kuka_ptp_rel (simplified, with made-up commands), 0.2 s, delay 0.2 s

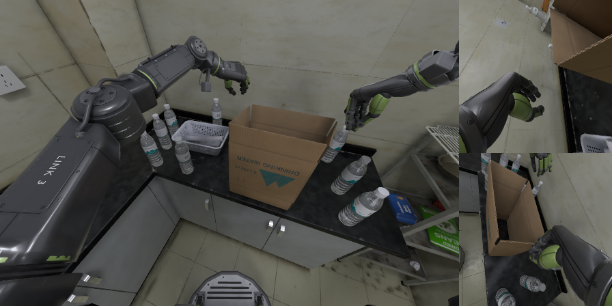R joints 79 65 -40 102 90 -98 5, 451 -336 1198, -8 -4 -100, 87 48 -9, 0, tips 15 42 124, 22 51 126, 4 49 125, -12 51 121, -28 53 109. L joints 101 3 -94 30 135 -52 -80, 711 -37 1180, 51 -18 -84, -1 97 -22, 17, tips 16 -28 125, 21 -61 125, 4 -58 126, -13 -60 121, -28 -90 109. Torso joints 469. Base. Head 0 45. Camera 106 -3 1440, 70 0 -71, 0 -100 0

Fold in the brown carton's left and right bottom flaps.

R: PTP_REL {A1 0.03, A2 -0.05, A3 -0.01, A4 0.02, A5 -0.03, A6 -0.03, A7 0.06}
R: GRIP(0.3)
L: PTP_REL {A1 3.51, A2 2.47, A3 -2.22, A4 7.04, A5 -1.99, A6 -4.77, A7 13.21}
L: GRIP(1.9)
L: SET_thumb({thumb_x -0.1, thumb_y -3.0, thumb_z 0.0})
L: SET_index({index_x 0.0, index_y 3.1, index_z 0.1})
L: SET_middle({middle_x 0.0, middle_y 1.4, middle_z -0.5})
L: SET_ring({ring_x 0.0, ring_y 3.0, ring_z 0.1})
